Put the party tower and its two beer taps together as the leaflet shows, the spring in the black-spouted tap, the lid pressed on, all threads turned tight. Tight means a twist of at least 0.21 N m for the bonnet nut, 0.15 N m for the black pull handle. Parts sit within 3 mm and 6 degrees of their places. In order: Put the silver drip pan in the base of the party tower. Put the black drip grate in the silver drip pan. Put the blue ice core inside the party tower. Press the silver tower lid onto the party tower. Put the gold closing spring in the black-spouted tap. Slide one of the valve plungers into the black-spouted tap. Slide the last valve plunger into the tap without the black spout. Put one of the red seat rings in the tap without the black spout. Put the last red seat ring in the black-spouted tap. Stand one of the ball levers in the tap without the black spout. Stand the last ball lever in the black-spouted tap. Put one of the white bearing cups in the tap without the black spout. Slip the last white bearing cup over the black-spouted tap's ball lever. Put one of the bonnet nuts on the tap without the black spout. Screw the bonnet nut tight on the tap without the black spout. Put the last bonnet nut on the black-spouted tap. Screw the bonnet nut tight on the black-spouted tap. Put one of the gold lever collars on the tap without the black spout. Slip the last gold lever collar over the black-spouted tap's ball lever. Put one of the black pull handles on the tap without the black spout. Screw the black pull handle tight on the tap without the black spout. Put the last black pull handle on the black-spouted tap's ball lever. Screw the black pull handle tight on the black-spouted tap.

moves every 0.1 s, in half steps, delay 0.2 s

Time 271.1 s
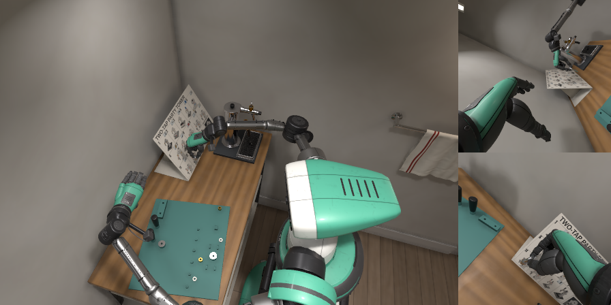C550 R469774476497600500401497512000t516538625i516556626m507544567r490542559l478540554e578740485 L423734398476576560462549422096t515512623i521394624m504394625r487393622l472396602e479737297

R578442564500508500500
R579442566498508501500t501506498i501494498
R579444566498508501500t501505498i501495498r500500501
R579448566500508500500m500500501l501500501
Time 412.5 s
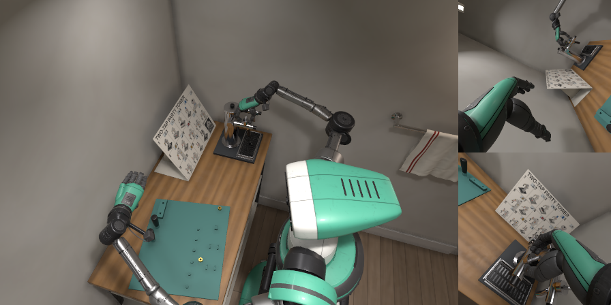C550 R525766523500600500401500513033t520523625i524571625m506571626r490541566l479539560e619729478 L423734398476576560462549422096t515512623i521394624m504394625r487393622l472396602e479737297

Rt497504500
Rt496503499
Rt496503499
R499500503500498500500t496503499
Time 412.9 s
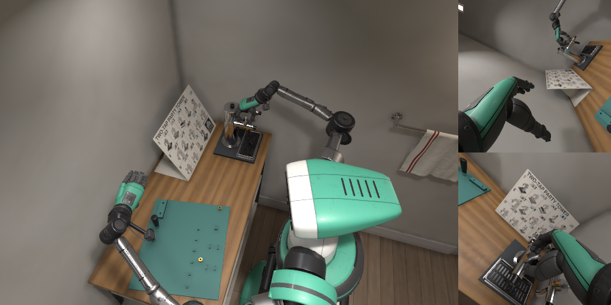C550 R525766523500600500401500513031t520525625i524571625m506571626r490541566l479539560e619728478 L424734398476576560461549422096t515512623i521394624m504394625r487393622l472396602e479737298

R499500503500490500500t496503499
R498500501500480500500t495503499
R498502501500472500500t495503499
R497502499500470500500
R497502499500472500500t498502500
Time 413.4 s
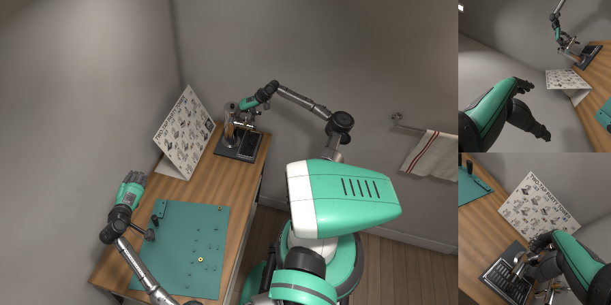C550 R525766524500600500400500509032t517524624i524571625m506571626r490541566l479539560e618729478 L424734398476576560461549422096t515512623i521394624m504394625r487393622l472396602e479737298

R497500499502476499500
R497500499500484500500t499502500
R500500500500494500500
hold
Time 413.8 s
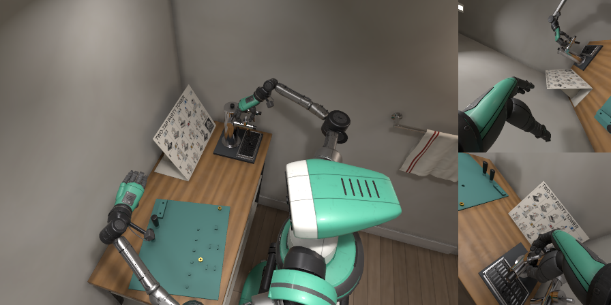C550 R525767523500600500401500488032t513523624i524571625m506571626r490541566l479539560e614729480 L424734398476576560461549422096t515512623i521394624m504394625r487393622l472396602e479737298

Rt500503500
Rt501502500
Rt501502499
Ri500499501m500497500
Rt501501500i500493501m500491500
Rt501501500i500497500m500499499
Rt501509499i500498499m500498499r500500499l500500499
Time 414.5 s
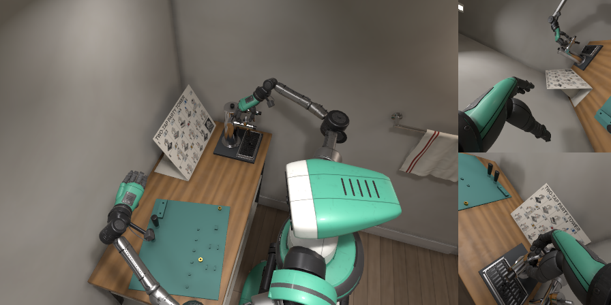C550 R525767523500600500401500485032t514523624i524571625m506570626r490541566l479539560e614729480 L424734398476576560461549422096t515512623i521394624m504394625r487393622l472396602e479737298

Rt502520495i499496498m499496497r500500497l501500497
Rt503531489i498490496m499489495
Rt503531488i498489496m499489495r500500497
Rt503531489i499486496m500488496r500500497l501500497
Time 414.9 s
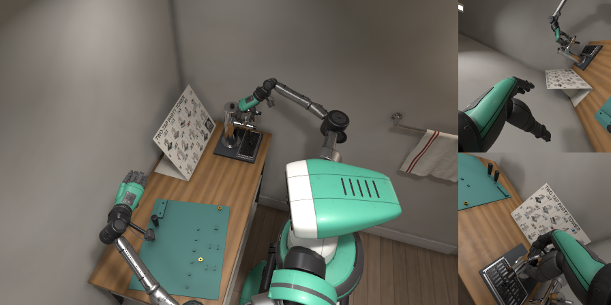C550 R525767524500600500401500485026t515525624i523566625m506566624r490541565l479539558e614729480 L424734398476576560461549422096t515512623i521394624m504394625r487393622l472396602e479737298

hold
R496498499500506500500r500500497
R495498497500510500500r500500497l500500498
R495498497500514500500t503531488
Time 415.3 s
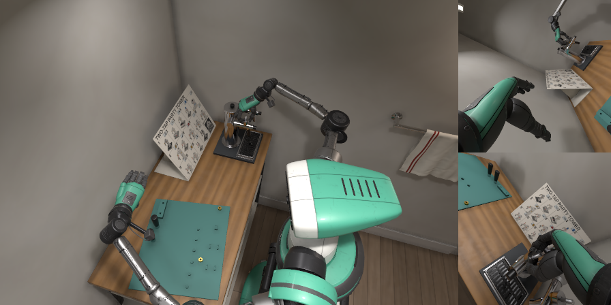C550 R525767524500600500401500485022t515528624i524566625m506564624r490540562l479539555e614729480 L424734398476576560461549422096t515512623i521394624m504394625r487393622l472396602e479737298

R496498499500514500500
R496498499500516500500t505531488r500501498l500501499
R496498499501516502500
R496498499501516502500
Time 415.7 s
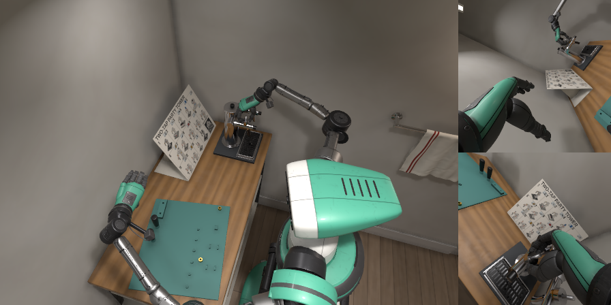C550 R525767524500600500400500494022t513527624i525565625m506563624r490540558l479539553e615729479 L424734398476576560461549422096t515512623i521394624m504394625r487393622l472396602e479737298

R496498501500514500500i497488496r499501499l500501499
R496498501500514500500
R496498501500516500500t508531488r499501499l500501499
R496498501501516502500
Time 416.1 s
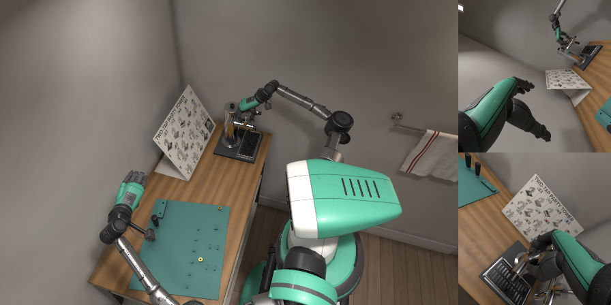C550 R525767523500600500400500503021t512527624i525564625m506564624r490541557l479540552e617729478 L424734398476576560461549422096t515512623i521394624m504394625r487393622l472396602e479737298

R496498501501516502500
R496498501500512500500t510532488m499489495r500501499l500501500
R496498499500508500500
R495498497500506500500
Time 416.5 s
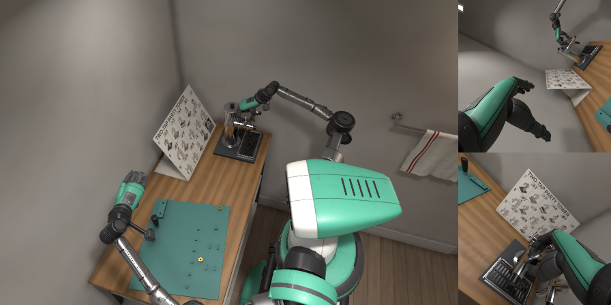C550 R525767524500600500401500514021t511527624i524565625m506563624r490542556l478541551e619728477 L424734398476576560461549422096t515512623i521394624m504394625r487393622l472396602e479737298

R495498497500506500500
R495498497500506500500
R495498497500506500500t510531488i498487495m500491496
R495498497501510502500
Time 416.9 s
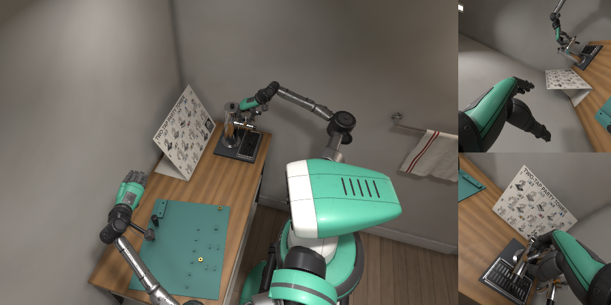C550 R525767524500600500402500518020t512528624i524565625m505562624r490543556l478542551e619728477 L424734398476576560461549422096t515512623i521394624m504394625r487393622l472396602e479737298

R495498497501512502500
R497498497500514500500t511531488
R495498497498516501500
R495498497498516501500
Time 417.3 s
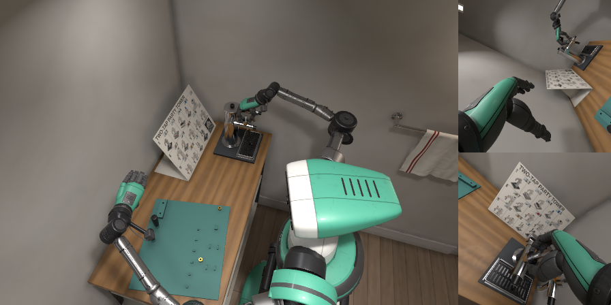C550 R525767524500600501403500525020t512528624i524565624m506561623r490543556l478542551e620727477 L424734398476576560461549422096t515512623i521394624m504394625r487393622l472396602e479737298

R495496497500516500500t513531488i497486496
R495498497500512500500
R495498497501508502500
R494498495501506502500
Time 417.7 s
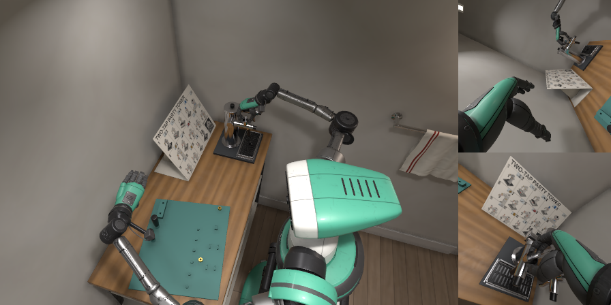C550 R526767524500600500406500534020t511528624i524565624m506561623r490543556l478542551e621727476 L424734398476576560461549422096t515512623i521394624m504394625r487393622l472396602e479737298

R494498495500506500500
R494498495500506500500
R494498495500506500500t514531487i497485495m500493497
R495498497500506500500
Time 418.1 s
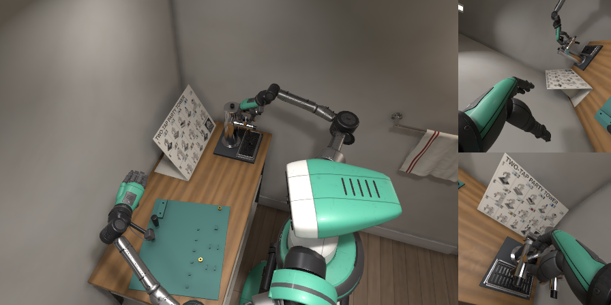C550 R526767524500600500408500539020t512528624i524565625m506561623r490543556l478542551e622726476 L424734398476576560461549422096t515512623i521394624m504394625r487393622l472396602e479737298

R495498497500506500500
R494498495500506500500
R494498495500506500500
R494498495498506501500
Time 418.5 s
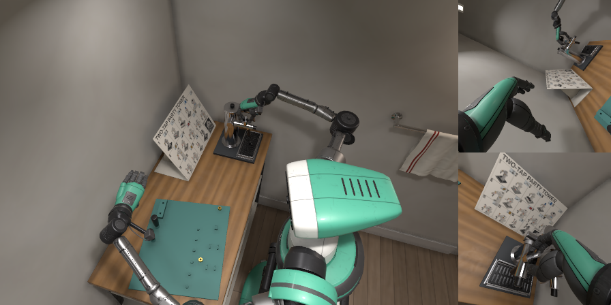C550 R526767524500600500409500542020t512528624i523565625m506561623r490543556l478542551e622726476 L424734398476576560461549422096t515512623i521394624m504394625r487393622l472396602e479737298

R494498495498506501500
R494498495500506500500
R494498495500506500500t515531487
R494498495500508500500
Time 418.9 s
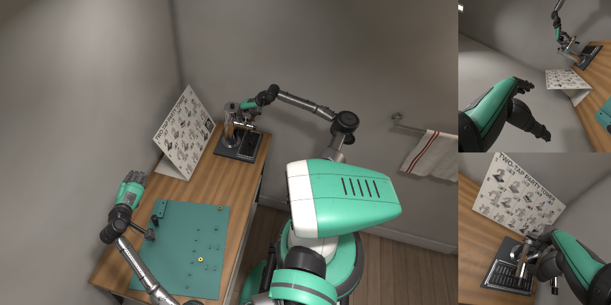C550 R526767524500600500410500544020t512528624i523565625m506561623r490543556l478542551e622726476 L424734398476576560461549422096t515512623i521394624m504394625r487393622l472396602e479737298

hold
R492498496500506500500e500506500
R492498496500508500500e500506500
R492498496500510500500e502504499
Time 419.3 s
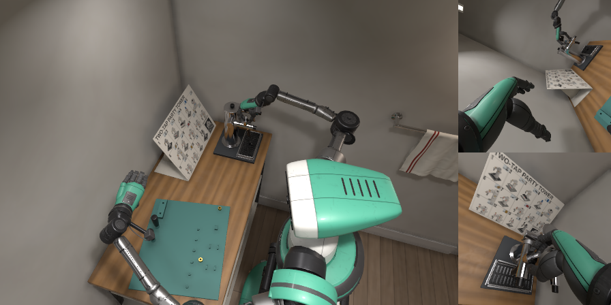C550 R526767524500600500412500548020t513528624i523565625m506561623r490543556l478542551e622726476 L424734398476576560461549422096t515512623i521394624m504394625r487393622l472396602e479737298

R492498496500512500500
R492498496501512502500
R492498496499510503500
R493498498498508501500
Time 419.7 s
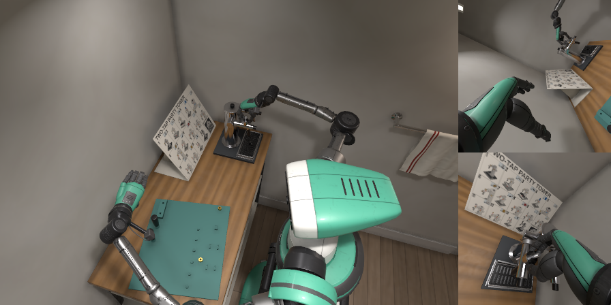C550 R526767524501600500415500553020t513528624i523565625m506561623r490543556l478542551e622727476 L424734398476576560461549422096t515512623i521394624m504394625r487393622l472396602e479737298

R497500499500500500500
hold
hold
Rt515531487i497483494
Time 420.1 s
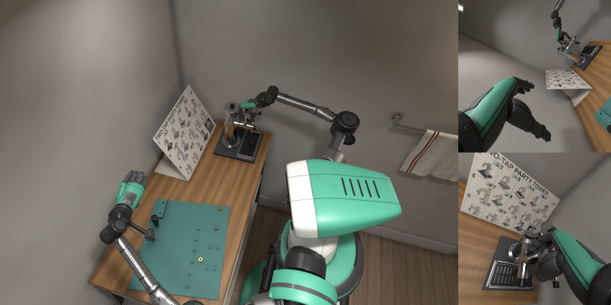C550 R526767524500600500417500556020t513528624i523565625m506561623r490543556l478542551e623726475 L424734398476576560461549422096t515512623i521394624m504394625r487393622l472396602e479737298

hold
R497500499500500500500
hold
Rm500497499
R494498494t510530487m500501501
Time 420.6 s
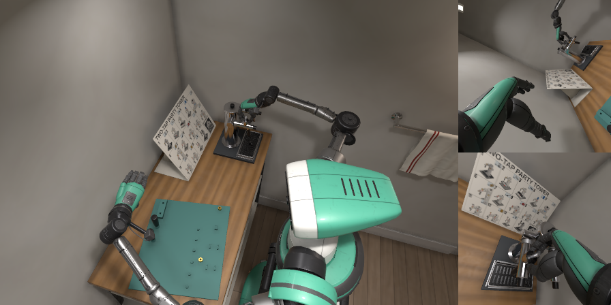C550 R526767525500600501416500555019t516529624i522566625m506559622r490543556l478542551e623726475 L424734398476576560461549422096t515512623i521394624m504394625r487393622l472396602e479737298

hold
Rt507522492i499486496
Rt503508498i500495499
Rt500499500i500501500m500500499
Rt501498500m500501499
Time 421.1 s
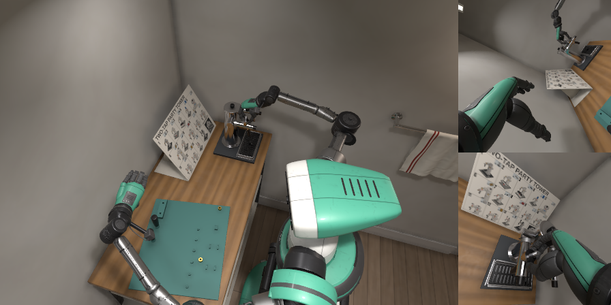C550 R527767525500600501416500554017t517530623i522567625m506557622r490543556l478542551e623726475 L424734399476576560461549422096t515512623i521394624m504394625r487393622l472396602e479737298

Rt502498500i500502500m500502500
Rt502499500i500502500m500503500
Rt502495500i500506500m500509502r500499501l500499501
Rt500492500i501507500m501515503r500499502l500500503
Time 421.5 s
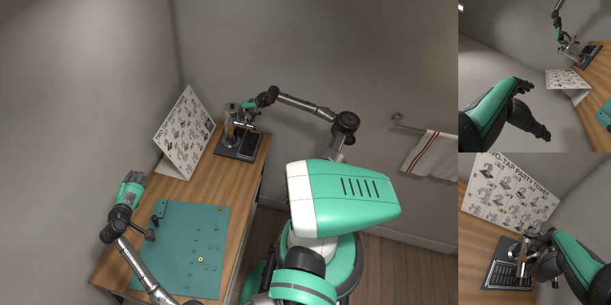C550 R526767525500600501416500555023t516526624i522569625m505558621r490543556l478542551e623726475 L424734398476576560461549422096t515512623i521394624m504394625r487393622l472396602e479737298

Rt499492500i501504500m501516503r500498506l500499504
Rt498496500i501500500m501509502r500499504l501498506
R501500502500498500500t499500500i501499500m500502501
R497498499500490500500r500498503l501499502
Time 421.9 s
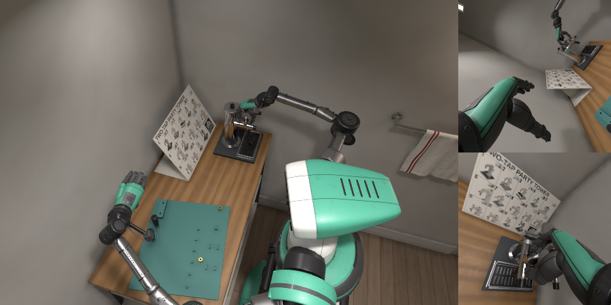C550 R526767524500600500416500554042t516518624i523575625m506574625r490541560l478541554e623726475 L423734398476576560462549422096t515512623i521394624m504394625r487393622l472396602e479737297

R494494495500480500500r500498503l501500502
R494492495500474500500r500499503
R497492499500472500500
R500494500500470500500t499500500r500501501l500499501
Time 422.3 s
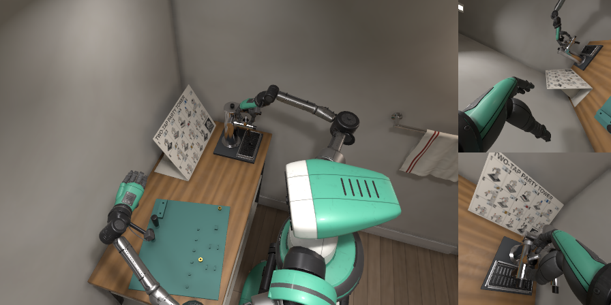C550 R525766524500600500411500546040t516519624i524574625m506574625r490539563l479540558e622727475 L424734398476576560461549422096t515512623i521394624m504394625r487393622l472396602e479737298

R500492500500472500500r500501501
R500476500498482501500r500501501
R500458500r500501501
R500452500500500500500r500500501
